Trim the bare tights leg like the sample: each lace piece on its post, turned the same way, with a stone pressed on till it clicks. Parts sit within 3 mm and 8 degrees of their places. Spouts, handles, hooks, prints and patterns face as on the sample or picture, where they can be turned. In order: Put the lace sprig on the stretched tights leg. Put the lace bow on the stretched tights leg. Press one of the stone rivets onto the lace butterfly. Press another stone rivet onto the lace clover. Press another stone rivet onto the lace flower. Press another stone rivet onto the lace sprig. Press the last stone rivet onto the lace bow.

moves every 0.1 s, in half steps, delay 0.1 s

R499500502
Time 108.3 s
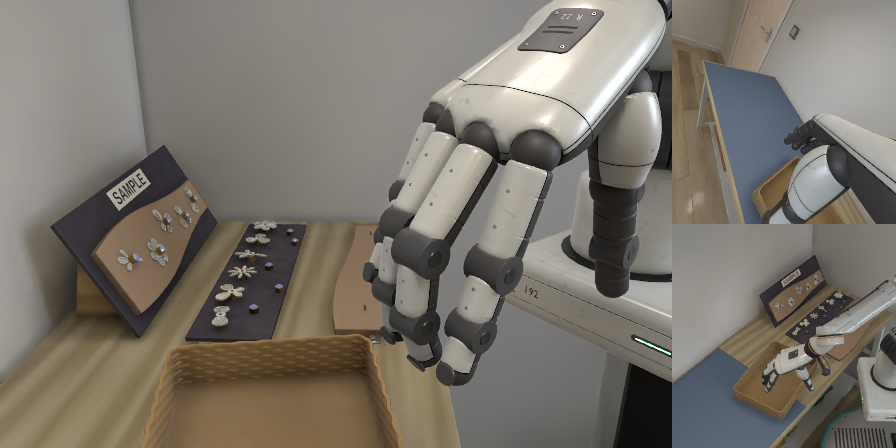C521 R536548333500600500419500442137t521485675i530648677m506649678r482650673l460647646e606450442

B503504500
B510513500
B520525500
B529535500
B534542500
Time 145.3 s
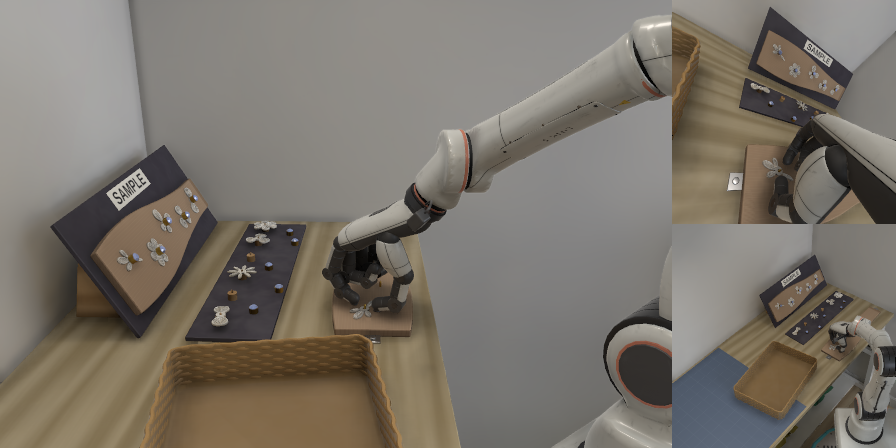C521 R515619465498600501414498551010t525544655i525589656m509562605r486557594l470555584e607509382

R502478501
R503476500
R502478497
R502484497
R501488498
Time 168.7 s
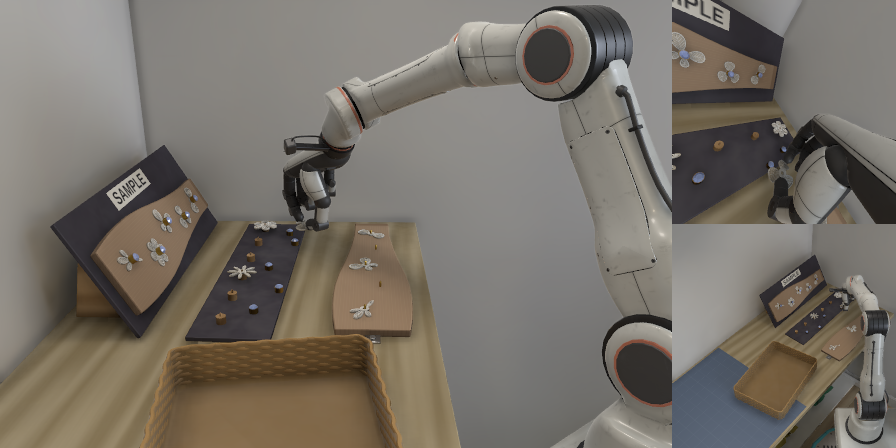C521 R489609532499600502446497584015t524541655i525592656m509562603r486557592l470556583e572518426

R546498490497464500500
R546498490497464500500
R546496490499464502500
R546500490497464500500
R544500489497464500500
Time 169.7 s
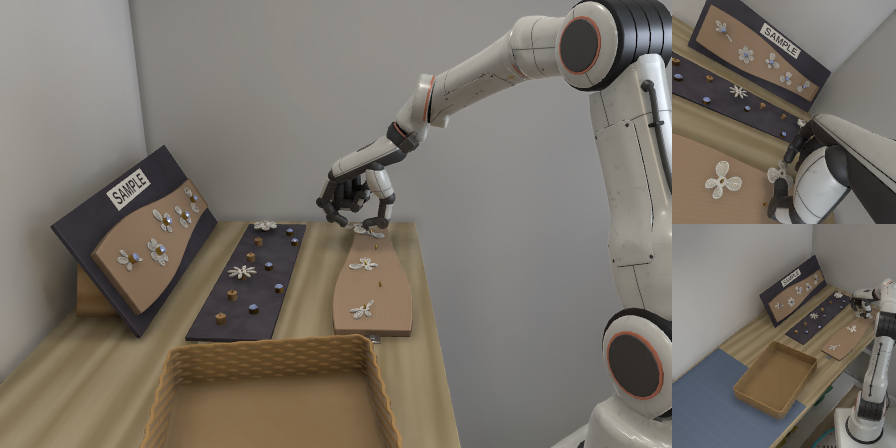C521 R513609528497600502405497531016t524541655i525592656m509562604r486557592l470556583e584516429

R529504492497476498500
R523506493497480498500
R518508494498486499500
R511508496498492499500
R504508495498496499500
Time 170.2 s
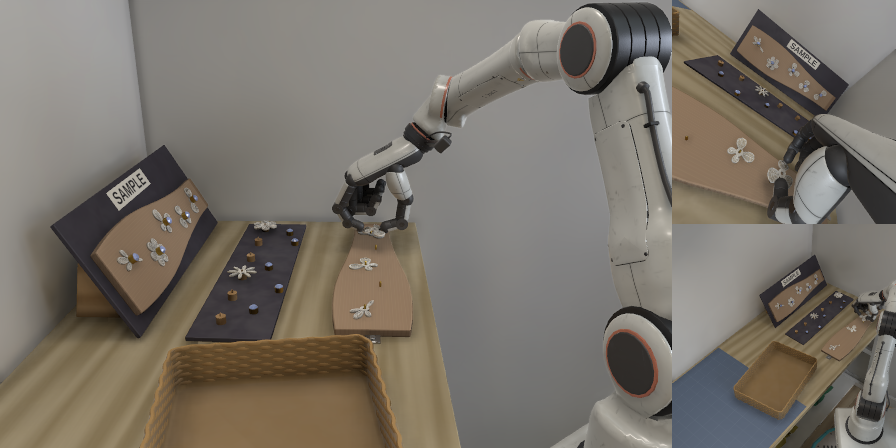C521 R520611526497600501401497511016t524541655i525592656m509562604r486557592l470556583e585518433

hold
hold
hold
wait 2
R498500496
hold
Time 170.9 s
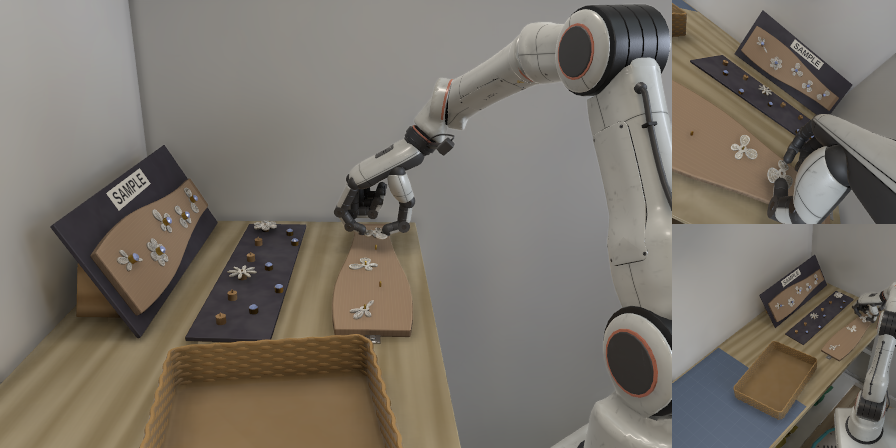C521 R521612526498600500400498509016t524541655i525592656m509562604r486557592l470556583e585518434

hold
hold
R500502497
R500508497500498500500
R500516497
R500522497500498500500
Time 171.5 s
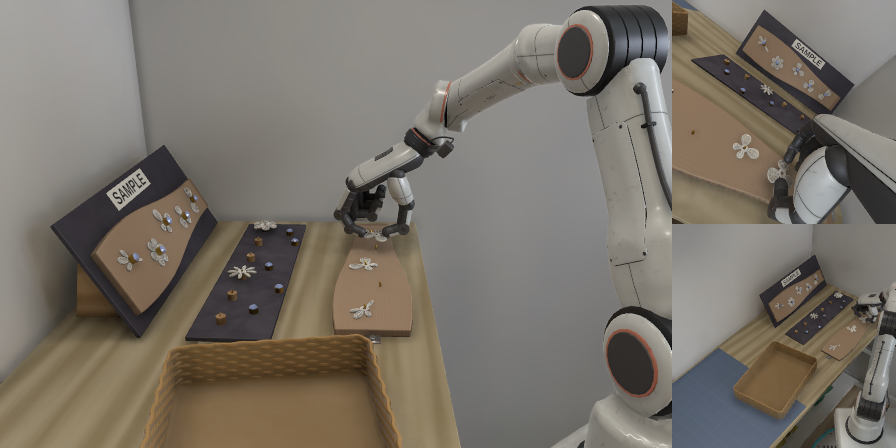C521 R521614526498600500400498508016t524541655i525592656m509562604r486557592l470556583e585518434

R500522497
R500518497500498500500
R500512497
R501508498
hold
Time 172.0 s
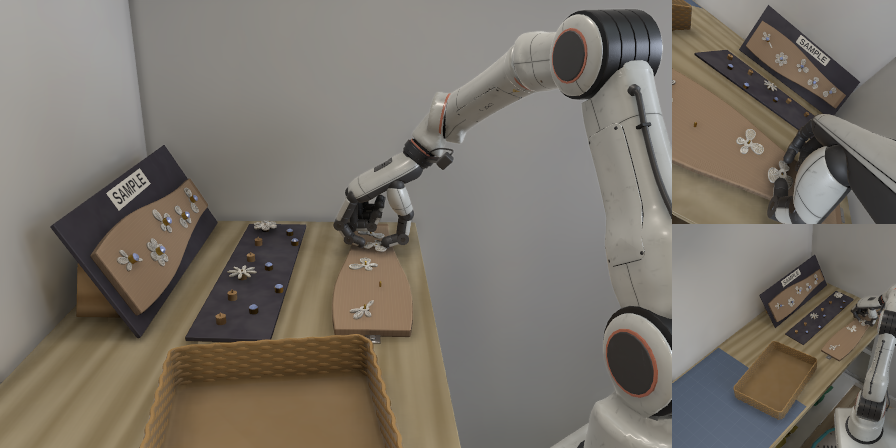C521 R521619526498600500400498507016t524541655i525592656m509562604r486557592l470556583e584520436

hold
hold
Rt500499500
Rt499496500i499504500m500500501r500500501l500500501
Rt499493500i499507500m500500502r500500502
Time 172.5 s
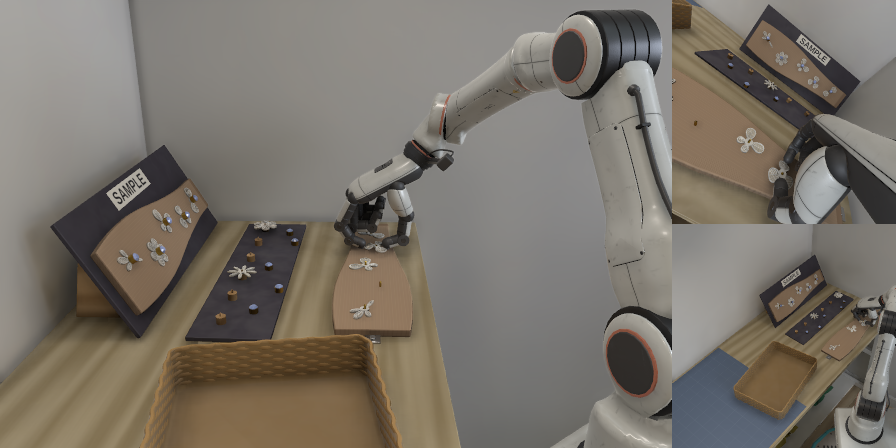C521 R521619526498600500400498507016t524540655i525592656m509562604r486557592l470556583e584520436

Rt499493500i499508500l500500501
hold
hold
hold
hold
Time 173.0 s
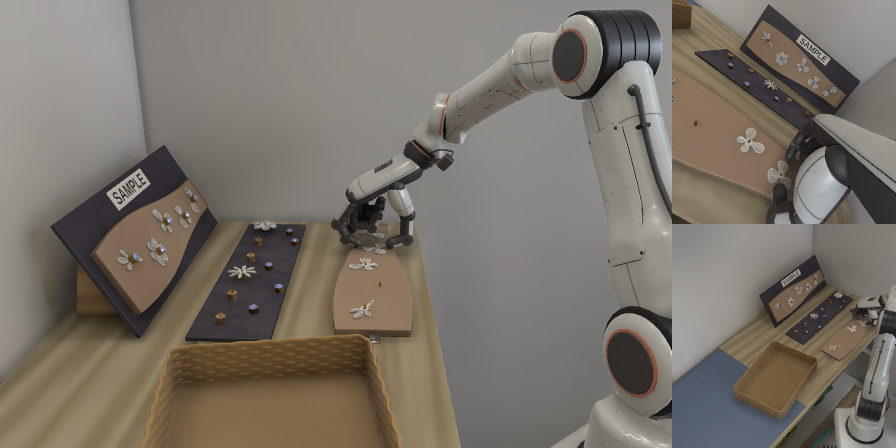C521 R521619526498600500400498507028t523533655i523601656m509562605r486557594l469556584e584520436

R500498497
R500494497
R500488497
R500480497
R501476498
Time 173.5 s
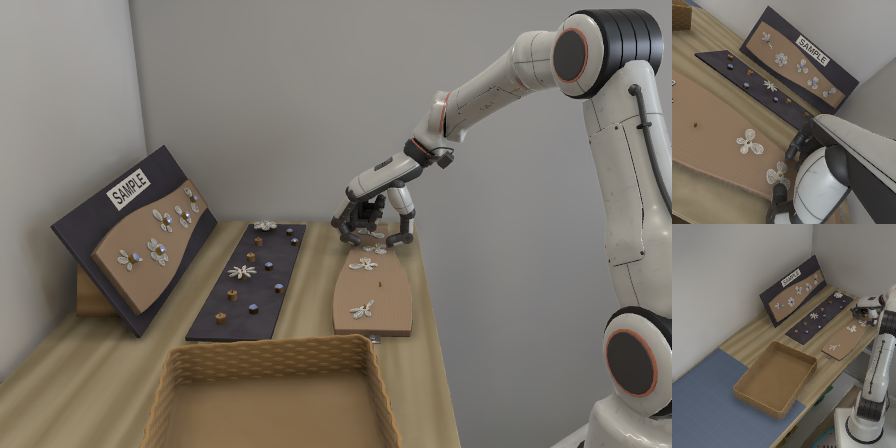C521 R521618526498600500400498507028t523533655i523601656m509562605r486557594l469556584e584519436

R504474498
R504478498
R501484498
R500492497
R500496497
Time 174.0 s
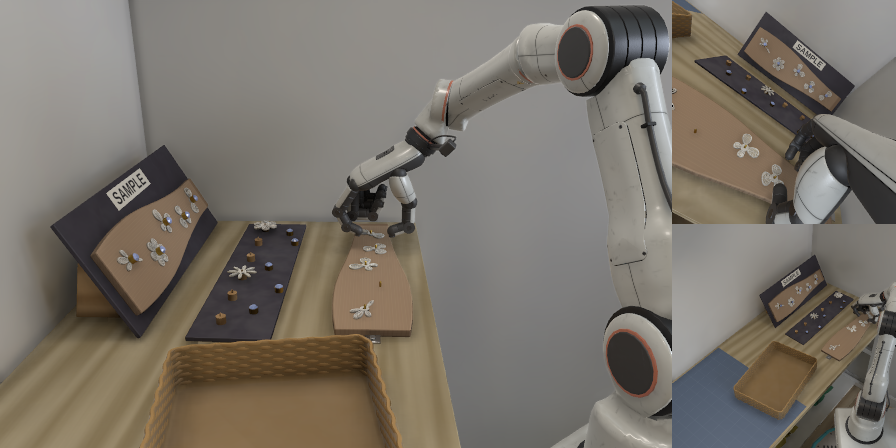C521 R521612526498600500400498507028t523533655i523601656m509562605r486557594l469556584e585518434

hold
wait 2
R498492499500502500500t501503500i500499500
R494486501500504500500t501506499i500497499m500500499r500500499
R485484506502510501500t500503500i500498500m500499500r500499500
R474488510502516501500t500502500m500499500
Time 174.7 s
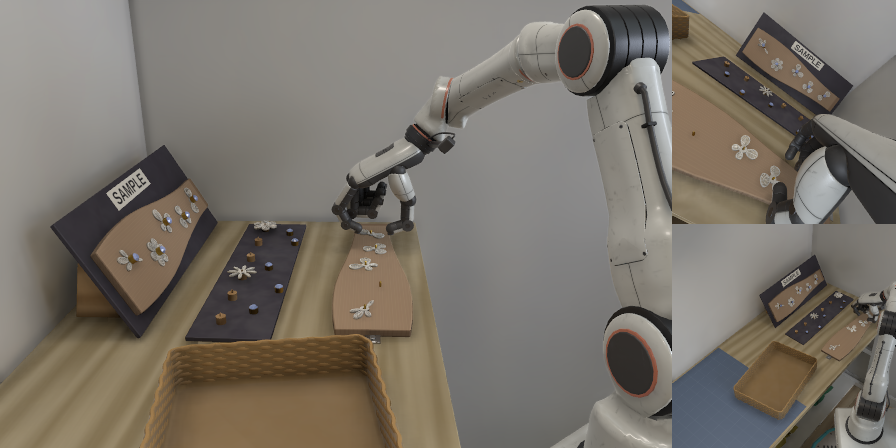C521 R521611526498600500400498508025t524535655i523600656m509562605r486557594l469556584e585518434

R465490516500524500500t500505499i500495499m500500497r500500497l501500498
R456494521500530500500t500499500i500498500m500501500r500501500l501500500
R449496523503534500500t500501500i500498500
R447498522503536500500t500497501i500501501m500500502r500500502
R449496523502536501500
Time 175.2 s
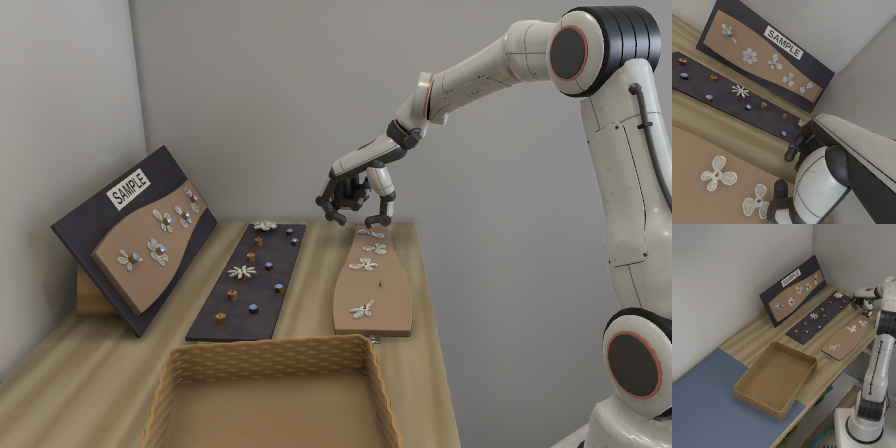C521 R511609531498600500405498531020t524538654i524596656m509562605r486557593l470556584e582518433

R447498525503536502500
R446496526504536501500
R445496525504536501500
R445498525504536501500
R446498524503536500500
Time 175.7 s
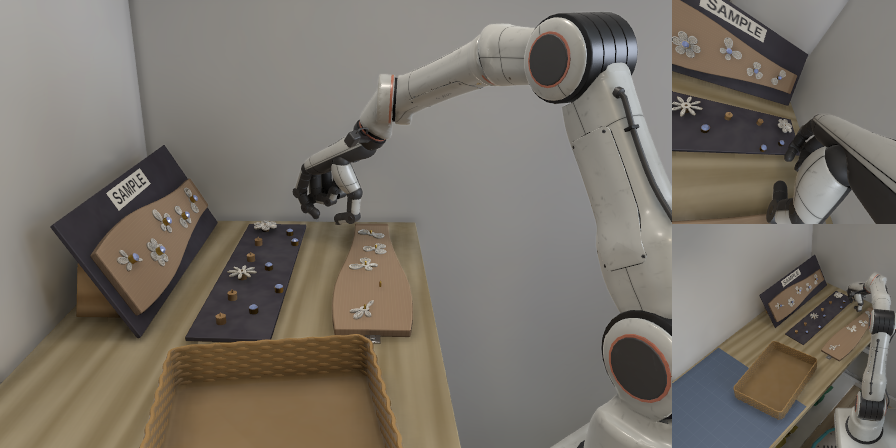C521 R496609539498600500421498561022t524536655i524597656m509562605r486557594l470556584e575521434

R445496525503538500500
R447498525503538500500
R445498525503536500500
R446498524503536500500
R445498525504536501500
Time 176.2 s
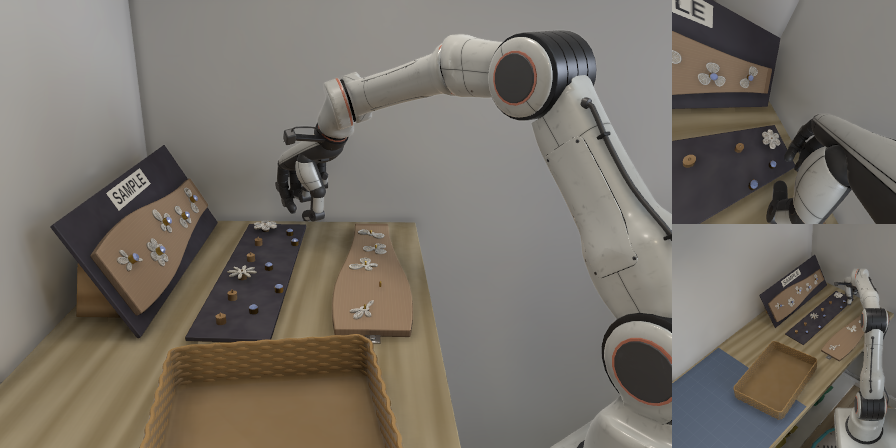C521 R482609546498600500446499584022t524536655i524597656m509562605r486557594l470556584e565526438

R447498525503536500500
R450500525504534498500
R454504523504532498500
R464512517503526500500
R473518512503518500500
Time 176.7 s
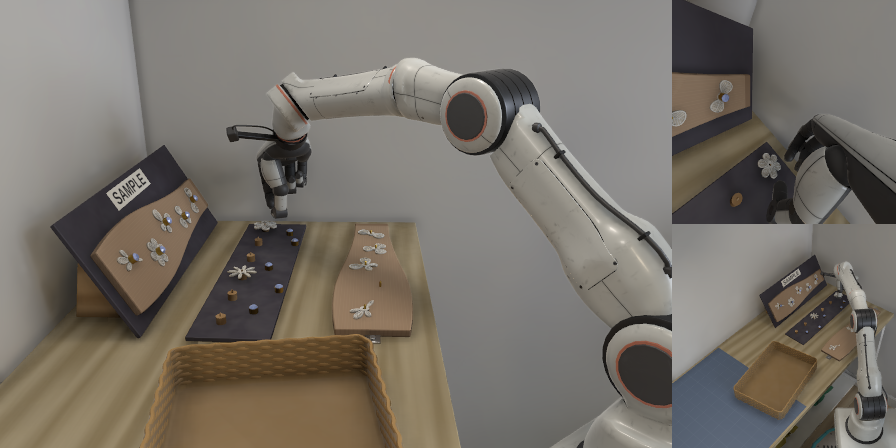C521 R468609553499600502476498597022t524536655i524597656m509562605r486557594l470556584e552539444

R482520506501510498500
R493516502500504500500
R500508500
hold
R501498498
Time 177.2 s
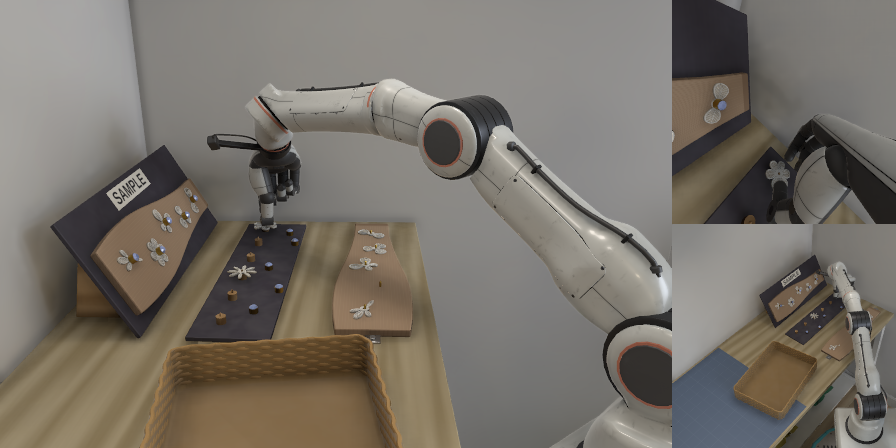C521 R464614555499600502485498599022t524536655i524597656m509562605r486557594l470556584e547546446

hold
hold
hold
R503498500
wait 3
R501502498
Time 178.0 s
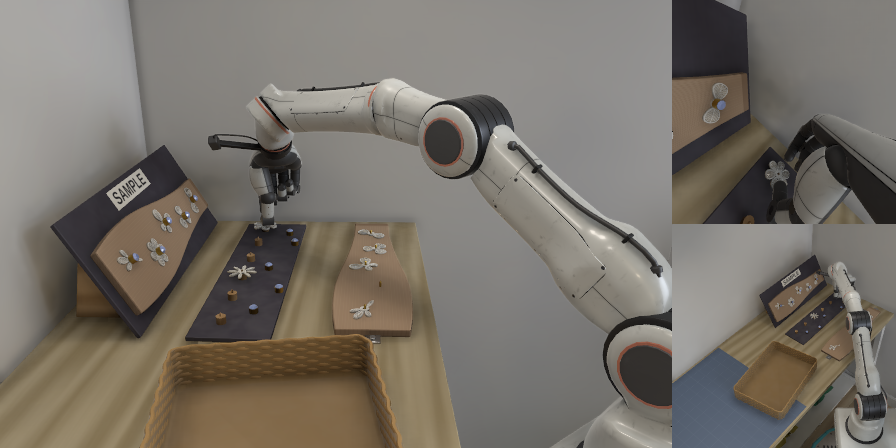C521 R464614555499600502485498599022t524536655i524597656m509562605r486557594l470556584e547546446

R501506498
R503510500
R503514500
R500516500
R500514500
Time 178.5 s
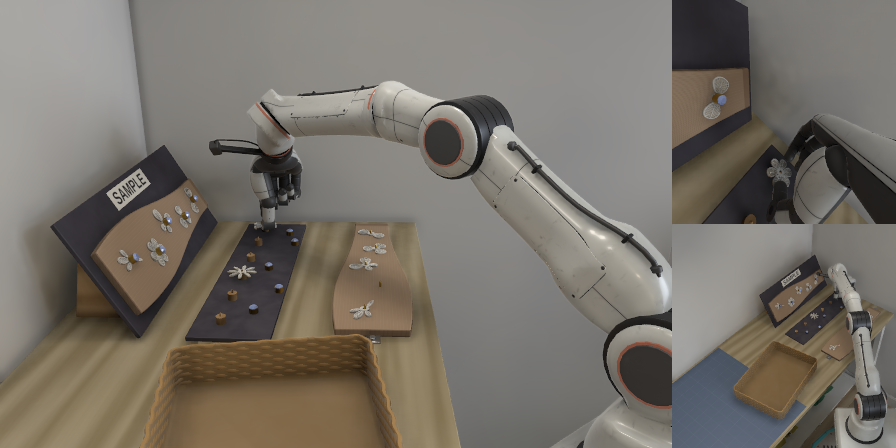C521 R465617555499600502485498599022t524536655i524597656m509562605r486557594l470556584e547546447

R501512498
R501510498
R501508498
R501506498
R501502498
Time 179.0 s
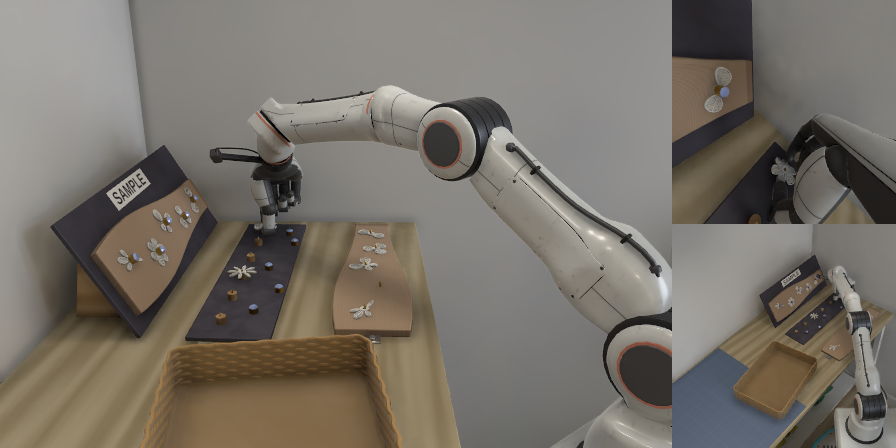C521 R465621555499600502485498599022t524536655i524597656m509562605r486557594l470556584e546547447

hold
Rt500502500i500498500
Rt500504499i500498499m500500499r500500499
Rt500502500i500498500m500500501r499500500
Rt500502499m500500499r500500499
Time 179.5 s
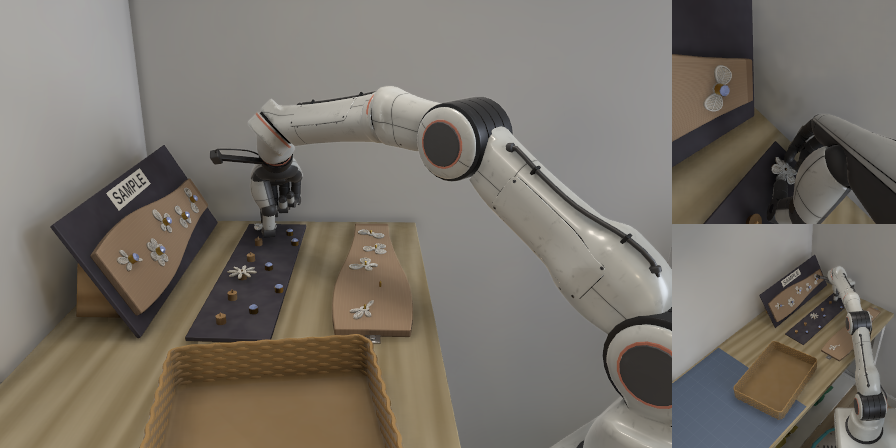C521 R465621555499600502485498599018t524539654i524595656m509562605r486557593l470556584e546547447

Rt500503499i500497499m500500496r500500496l500500497
Rl501500496
Rm500500495r500500496
R501494498t500500501i500499500m500500495r500500496l501501496
R501490498t500499501i500500501r500501496
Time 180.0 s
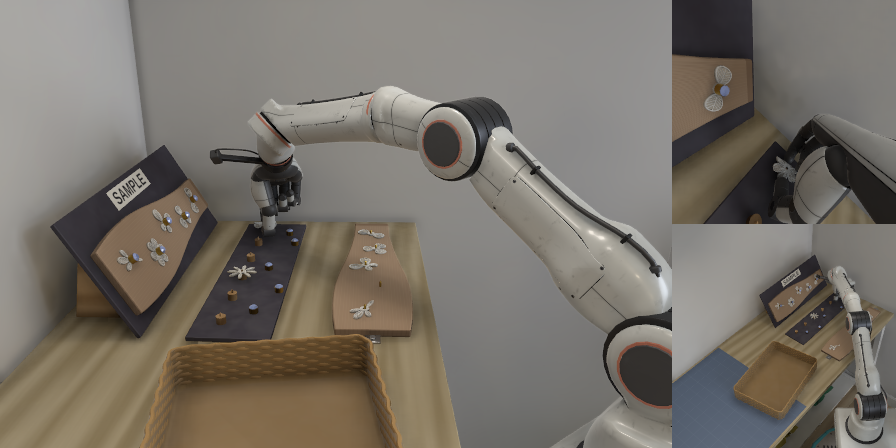C521 R465621555499600502485498599014t524542653i524592655m509562600r486557589l470556580e546547447

R501482498t500498501i500501501l500501498
R500478497t500498500m500500501r500501500l500500501
R500476497i500501500m500500502r500501502
R501478498t500499500m500500503r500500503l500499503
R501480498m500500503r500500503
